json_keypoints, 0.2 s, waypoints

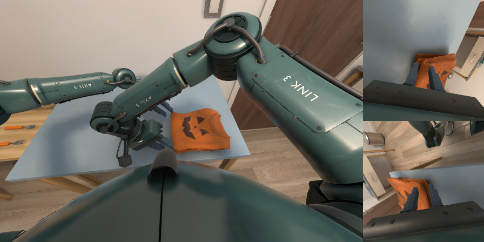R 322 26 79, 0 -59 -81, -1 81 -59, 27. L 483 15 78, 0 -59 -81, 1 -81 59, 27. Base. Head -6 52. Camera 104 -7 488, 62 -6 -78, -10 -99 0
{"right": {"points": [322.0, 96.2, 175.8, 322.4, 6.6, 92.6, 322.2, 44.9, 64.8]}, "left": {"points": [483.2, 86.0, 175.2, 483.7, -4.0, 92.3, 483.0, 34.0, 64.5]}, "base": [0.0, 0.0, 0.000], "head": [-0.100, 0.902]}

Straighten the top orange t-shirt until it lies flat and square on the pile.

{"right": {"points": [321.5, 92.7, 189.5, 322.5, 8.0, 101.3, 322.4, 47.8, 75.8]}, "left": {"points": [482.4, 82.5, 188.3, 483.3, -2.6, 100.5, 482.9, 36.8, 74.9]}, "base": [0.1, 0.1, 0.000]}
